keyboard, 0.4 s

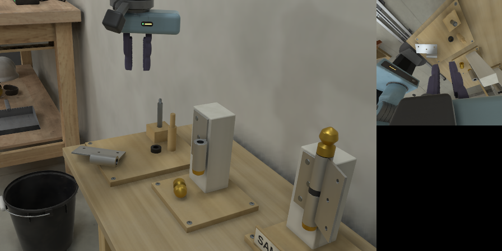R -85 203 675, 0 100 -1, 100 0 6, 18. Camera 371, 2 43 90, 100 -5 0

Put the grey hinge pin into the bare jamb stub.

> d30 f41 w43 q20
